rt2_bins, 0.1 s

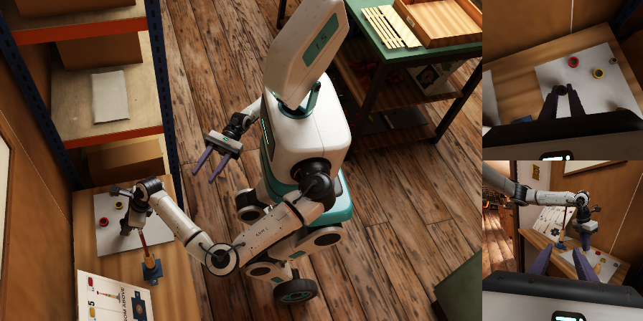R 342 6 140, 60 80 -10, 80 -60 0, 52. L 612 124 49, 42 -3 -91, -7 -100 0, 23. Base. Camera 387 796 1311, -12 -58 -81, -99 14 5

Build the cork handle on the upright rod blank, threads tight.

0 128 128 128 128 128 128 151 128 128 133 128 128 128 255 128 128 128
